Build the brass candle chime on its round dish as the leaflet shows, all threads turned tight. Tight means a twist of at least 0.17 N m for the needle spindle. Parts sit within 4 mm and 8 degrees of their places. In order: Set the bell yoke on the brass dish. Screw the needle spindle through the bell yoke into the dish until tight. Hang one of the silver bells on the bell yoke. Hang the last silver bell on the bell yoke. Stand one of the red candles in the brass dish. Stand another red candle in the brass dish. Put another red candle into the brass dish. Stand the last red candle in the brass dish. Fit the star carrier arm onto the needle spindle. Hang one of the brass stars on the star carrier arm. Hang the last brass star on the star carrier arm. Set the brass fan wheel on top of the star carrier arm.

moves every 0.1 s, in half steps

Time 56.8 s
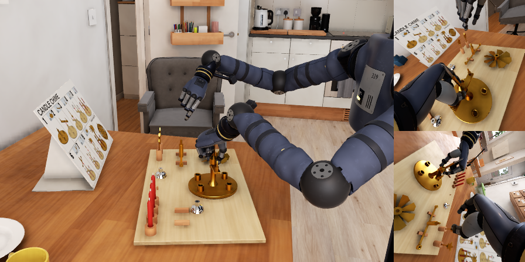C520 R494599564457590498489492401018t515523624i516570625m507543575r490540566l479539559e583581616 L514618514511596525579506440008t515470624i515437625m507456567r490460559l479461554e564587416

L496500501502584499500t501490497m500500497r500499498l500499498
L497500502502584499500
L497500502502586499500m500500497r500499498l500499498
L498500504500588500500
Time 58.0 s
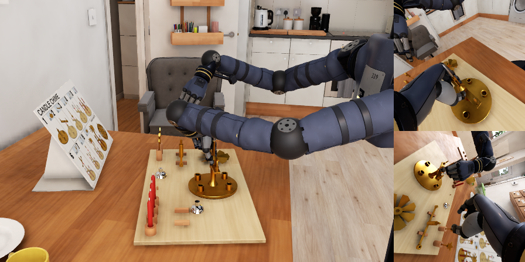C520 R494599564457590498489492401018t515523624i516570625m507543575r490540566l479539559e583581616 L514618514529596499472507404009t514470624i515437625m507455562r490457556l478458551e552574446

Lt500498500i500503500
Lt500501500i500499500
L499500498500496500500t500502500i500498500
L499500498500478500500t500504500i500497500
L500498497501456502500i500498500
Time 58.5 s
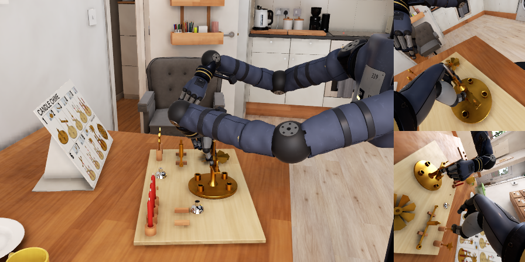C520 R494599564457590498489492401018t515523624i516570625m507543575r490540566l479539559e583581616 L513618514528596502483507402014t514473624i515433626m507455562r490457556l478458551e553575443

L501496494501428502500t501502500i500497500m500501502r500501502l500501501e523528398
L502496493500410500500m500501506r500501504l500502504
L505498494500408500500l500501503
L505500496500414500500t501501501m500500506r500501506l501501505e533520428
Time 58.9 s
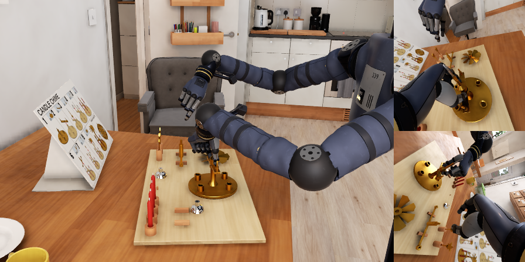C520 R494599564457590498489492401018t515523624i516570625m507543575r490540566l479539559e583581616 L514617513521596517544506410016t514475624i515431626m507456568r490459560l478460554e559580422

L504500499502418499500m500500502
L504500499502418499500m499500502r500501505l500500503
L506500498501418502500m499500502r500500502l500500502
L506500498500412500500r500500502
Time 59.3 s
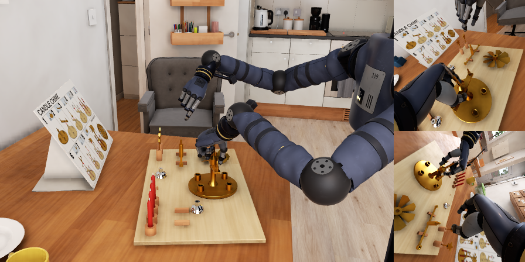C520 R494599564457590498489492401018t515523624i516570625m507543575r490540566l479539559e583581616 L514617513508596527587507451017t515476625i515431626m506456571r490460565l478460558e564584415

L504500499500404500500m500500502l501500501
L501500502500398500500m500500502l501500501
L502500503498394501500t500498500i500502500m500500503
L504502502498406501500t500494500i500507500m500500502
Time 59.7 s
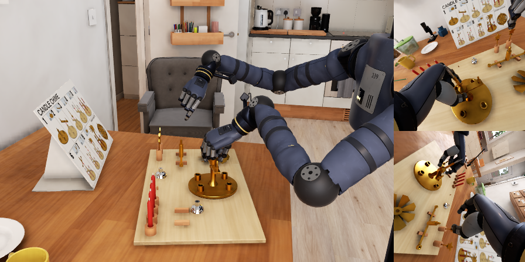C520 R494599564457590498489492401018t515523624i516570625m507543575r490540566l479539559e583581616 L514617514487596526597507523015t515474625i515431626m506457574r490460566l479460559e564593428

L506504501497426500500t500494500
L503504500497452500500t500494500i500507500
L502504499497474500500t500498499i500503499
Lt501493498i501508498m500500499r500500499
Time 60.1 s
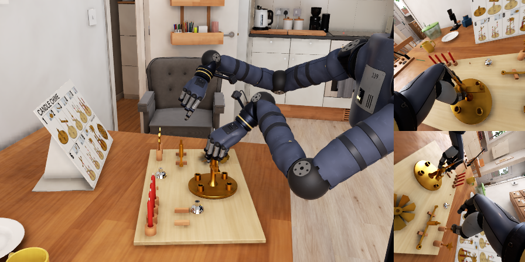C520 R494599564457590498489492401018t515523624i516570625m507543575r490540566l479539559e583581616 L515617514479596521586508551010t515472625i515437626m506457574r490460566l479460559e564597441

Lt502488496i502512496m500500497r500500497l500500497
L500502500499514498500t502486496i502513496e495492484
L499502498499532498500m500500497r500500497
L496502498499554498500m500500497r500500497l501499498
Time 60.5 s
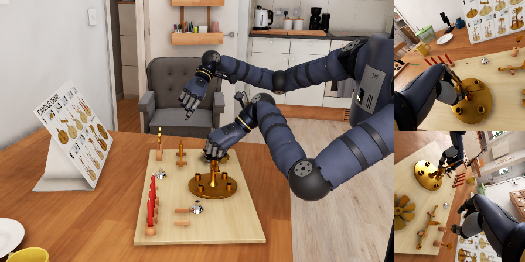C520 R494599564457590498489492401018t515523624i516570625m507543575r490540566l479539559e583581616 L514618513483596523593507537008t516470624i515438626m506456571r490460563l479460556e564595437

L496500498500576500500m500500497l501499498
L496502498502588499500t500487497m500500497r500500497l501499498e505470409
L494502499502592499500m500500497l500500498
L496502501500592500500m500500497r500499497l500500498
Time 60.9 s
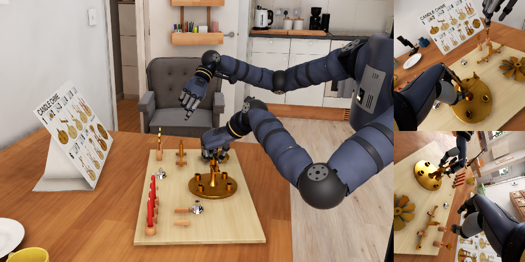C520 R494599564457590498489492401018t515523624i516570625m507543575r490540566l479539559e583581616 L514618513501596528596507474008t516470624i515437626m506456567r490460559l479459553e565590420

L497502502500592500500
L497502502502588499500m500500497r500499498l500499498
L496502501502582499500
L497502502502580499500
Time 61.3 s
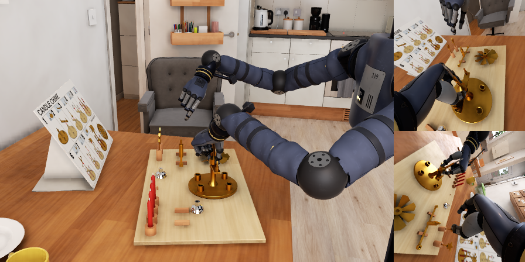C520 R494599564457590498489492401018t515523624i516570625m507543575r490540566l479539559e583581616 L514618514517596522562506422008t516470624i515437626m506456564r490459557l478458551e562581415

L497502502502582499500i502514495m500499499r500499499
L498502504500584500500
L498502504500588500500
L501502504500586500500
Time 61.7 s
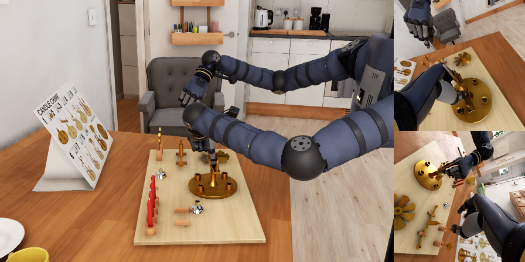C520 R494599564457590498489492401018t515523624i516570625m507543575r490540566l479539559e583581616 L513618514526596510513506401008t516469624i515436625m506455563r490458556l478458551e556578429

L501500504502570499500
L502500503500550500500
L503500500500530500500
L502500499500514500500
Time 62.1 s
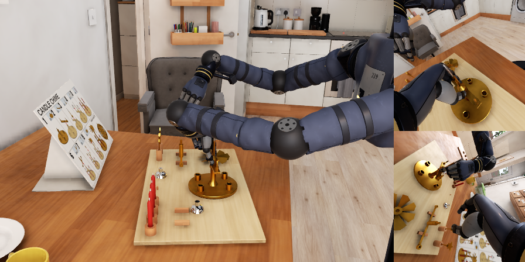C520 R494599564457590498489492401018t515523624i516570625m507543575r490540566l479539559e583581616 L514618514529596499472507404008t515470624i515437625m506455563r490458556l478458551e552574445

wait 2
Lt501492498i502510498r500499499
Lt500498499i500503499r500499500
Lt500501500i500499500r500501500
L502502499498496501500t500502500i500498500r500501500
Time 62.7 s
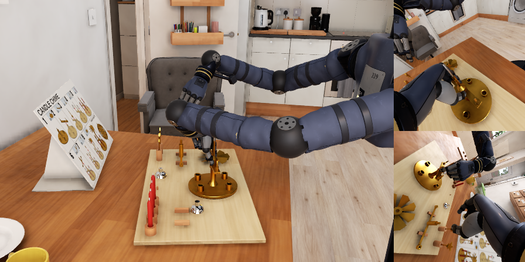C520 R494599564457590498489492401018t515523624i516570625m507543575r490540566l479539559e583581616 L514618514529596499472507404011t514471624i515435626m506455563r490458556l478458551e552573446

L500500497498476501500t500503500i500497500
L500498497500454500500t500505500i500496500m500500501r500500501
L501496494501428502500i500497500m500500502r500501504l501502503e523528398
L500498493501410502500m500500506l500502505
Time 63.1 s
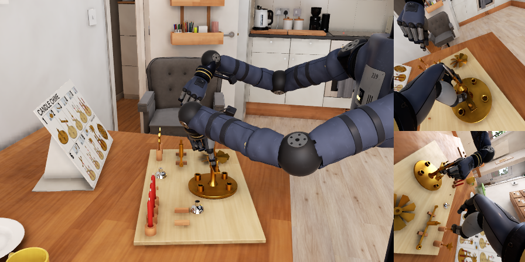C520 R494599564457590498489492401018t515523624i516570625m507543575r490540566l479539559e583581616 L513618514526596509512506401017t514476624i515431626m506455565r491459559l479460553e555578432

L502498493500406500500m500500506r500501506l500502504
L505498496502412499500t501500500m500501504
L507500500503416500500m500500502r499500504l500500502e535538456
L507500500501414502500m500500502e536560485
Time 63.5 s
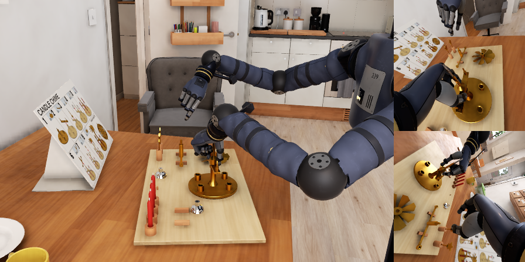C520 R494599564457590498489492401018t515523624i516570625m507543575r490540566l479539559e583581616 L514618514515596523570506428018t515476624i515430626m507456570r490460564l478461557e562582416

L506500498500410500500m500500502r500500502
L503498498500402500500m500500502l501500502
L503498500500396500500m500500502
L504500502500392500500m500500502
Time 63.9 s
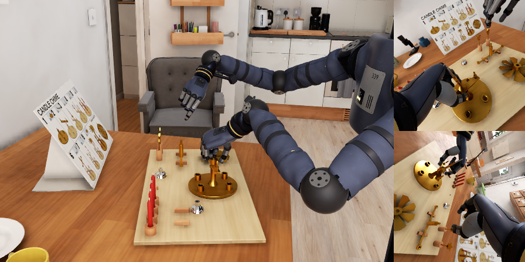C520 R494599564457590498489492401018t515523624i516570625m507543575r490540566l479539559e583581616 L514617513495596528600507493017t515476624i515430626m507456572r490460566l479461559e566593421

L504502502500396500500t500496500i500505500m500500502l500500501e491526599
L505504504497414500500t500495500i500506500
L504504502497436500500t500495500i500506500
L503504500497462500500t500495500i501506500
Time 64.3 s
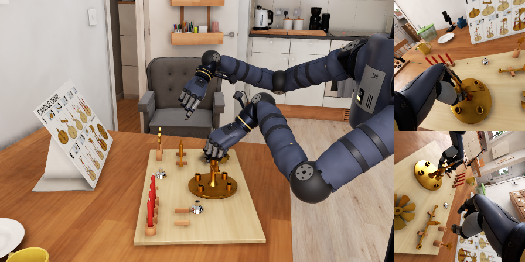C520 R494599564457590498489492401018t515523624i516570625m507543575r490540566l479539559e583581616 L515618514480596522588507548011t515472625i515435626m507456574r490460566l479461560e565598439

L502504499497480500500t500499500i500503500e495496524
Lt501495499i501507498m500500499r500500499l500500499
L500502500499504498500t501490497i501511496m500500497r500500497l500500497
L499502498499522498500t501487496i502513495l501500497
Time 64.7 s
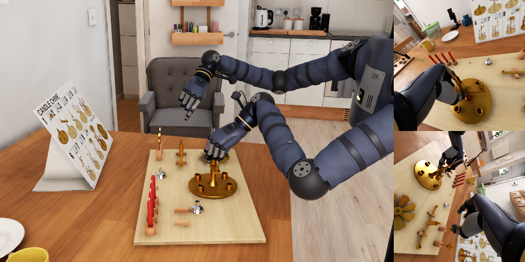C520 R494599564457590498489492401018t515523624i516570625m507543575r490540566l479539559e583581616 L514618514480596521587507549009t515471624i515437626m507456572r490460564l479461558e565597441

L499500498499542498500m500500497r500500497
L498500497500564500500m500500497r500500497l501499498
L496500498500582500500m500500497l500500498
L496500498500590500500t500489497m500500497r500500497l500500498e501466412
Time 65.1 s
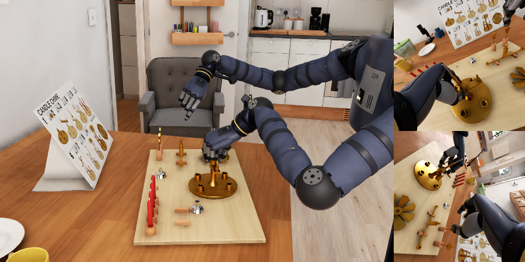C520 R494599564457590498489492401018t515523624i516570625m507543575r490540566l479539559e583581616 L514618514493596527600507501008t516470624i515437625m507456568r490460561l479460555e566595428

L496500498500592500500m500500497l500500498
L497502500502592499500t499489497m500500497r500499497l500499498
L496502501502590499500
L496500501502586499500m500500497l500499498
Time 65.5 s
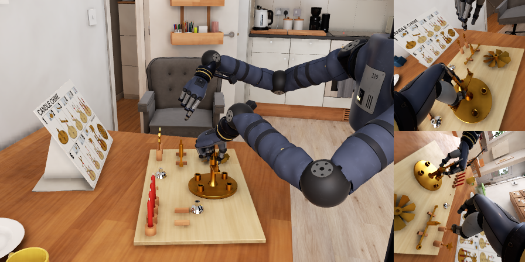C520 R494599564457590498489492401018t515523624i516570625m507543575r490540566l479539559e583581616 L514618514512596525579506439008t516470624i515437625m507456565r491459558l479460553e564586416

L496500501502584499500r499499498
L497502502502584499500
L497502502500586500500
L498500504500588500500m500499499r500498499l500499499
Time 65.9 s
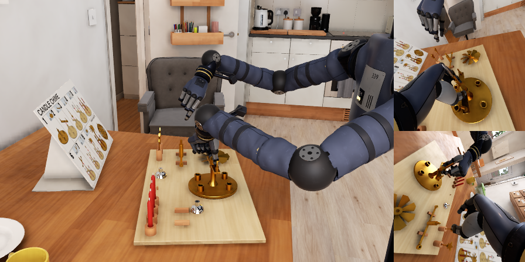C520 R494599564457590498489492401018t515523624i516570625m507543575r490540566l479539559e583581616 L514618514524596513528506404008t516470624i515437625m507456563r490458556l478459551e559581422

L498500504502590499500
L501500504502578499500
L502500503500560500500
L503500500500538500500
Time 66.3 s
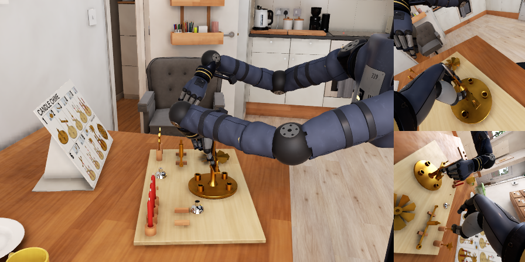C520 R494599564457590498489492401018t515523624i516570625m507543575r490540566l479539559e583581616 L514618514528596500477507403009t515470624i515437625m507455562r490457555l478458550e553576441

L502500499500518500500
L502500499498506501500
L502500499498502501500
hold
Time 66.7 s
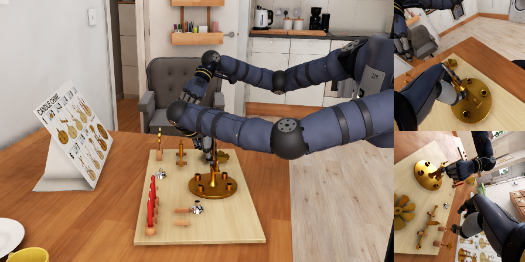C520 R494599564457590498489492401018t515523624i516570625m507543575r490540566l479539559e583581616 L514618514528596499472507404009t515470624i515437625m507455562r490457555l478458550e552574445

hold
L500500500500500500500t501493498i502509498
Lt500498500i500502500
Lt500501500i500499500
L500500497500496500500t500502500i500498500
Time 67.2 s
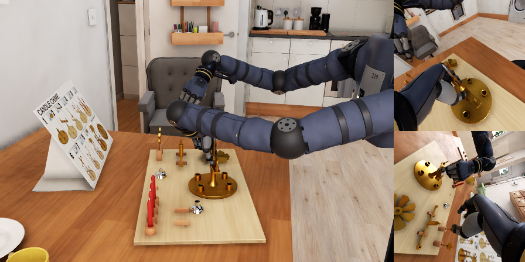C520 R494599564457590498489492401018t515523624i516570625m507543575r490540566l479539559e583581616 L514618514528596499472507404011t515471624i515436626m507455562r490457555l478458550e552574446

L500500497500478500500t500503500i500497500
L500498497500454500500t500503500i500497500
L501496494500428500500m500501502r500501501l500501501e525528399
L501496492500410500500t500502500m500501506r500501502l501503503
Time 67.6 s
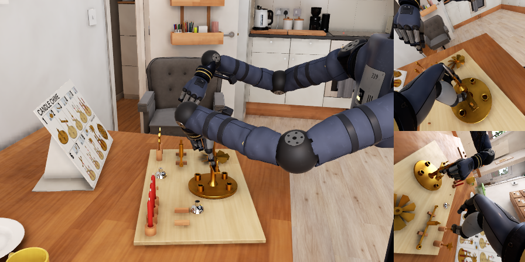C520 R494599564457590498489492401018t515523624i516570625m507543575r490540566l479539559e583581616 L514618514528596505495506400015t515474624i515432626m507455562r490457555l478458550e555578433

L505498494501408502500i500499500m499500507r500502506l500501504
L506500498501414502500m499500506r500501504l500501503e532516426
L504500499502418499500m500500502r500501507l501501505
L504500499502418499500m500500502l501501504e521520472
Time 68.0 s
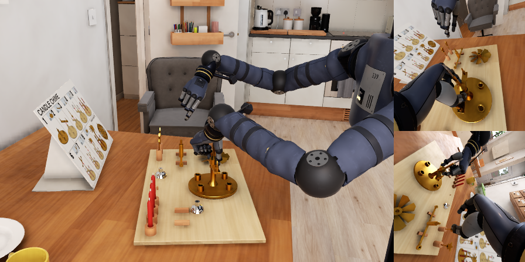C520 R494599564457590498489492401018t515523624i516570625m507543575r490540566l479539559e583581616 L514618514517596522563506423017t514475624i515431626m506456570r490459562l478461556e562582416

L504498499500418500500m500500502l501500504
L506500498500412500500r500500502
L504498499500404500500m500500502l500500501
L503500500500398500500m500500502
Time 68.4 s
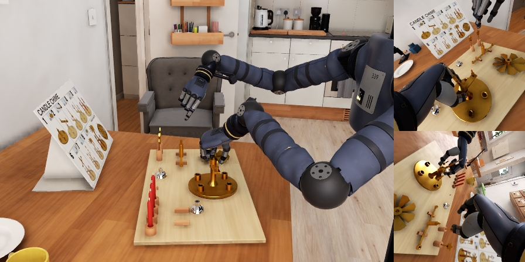C520 R494599564457590498489492401018t515523624i516570625m507543575r490540566l479539559e583581616 L515617513501596528597506476017t514475624i515431626m506456572r490459566l479461559e565589418

L502500503498394501500i500502500m500500502
L504502502498406501500t501496500i500506500
L504504502497428500500m500500501e495514584
L503504500497452500500t500496500i500506499
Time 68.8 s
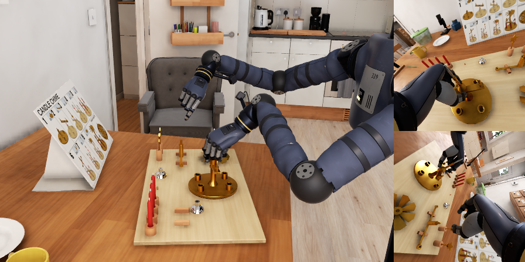C520 R494599564457590498489492401018t515523624i516570625m507543575r490540566l479539559e583581616 L514617514482596523591507541012t515473624i515435626m506456574r490459566l479461559e564596437

L502504499497472500500t500499500i500506499
Lt500498500i500504499
L502502499499500498500t501493498i501507498m500500498r500500498l500500499
L502502499499516498500t501488497i502511497m500500497r500500497l501500497
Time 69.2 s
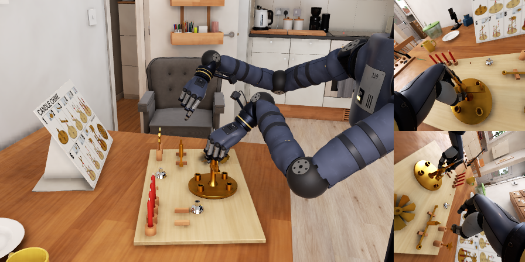C520 R494599564457590498489492401018t515523624i516570625m507543575r490540566l479539559e583581616 L514618514480596520585507551010t515472624i515437625m506456574r490459566l479461559e564596441

L499500498499532498500t501488496i502512496m500500497r500500497
L498500497500554500500t501488497i502513496m500500497r500500497l501499497
L496500498500576500500m500500497r500500497e503478413
L496500498500588500500t500488497m500500497r500500497l500500498
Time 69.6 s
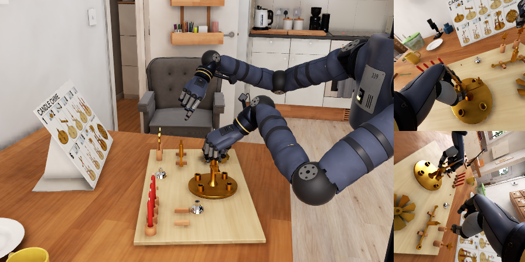C520 R494599564457590498489492401018t515523624i516570625m507543575r490540566l479539559e583581616 L514618513489596525598507516009t516471624i515438625m507456570r490459562l479460555e564594429

L497502500502590499500m500500497r500500497l500500498
L497502500502592499500
L497502500502592499500m500500497r500499497l500499498
L498502501502588499500
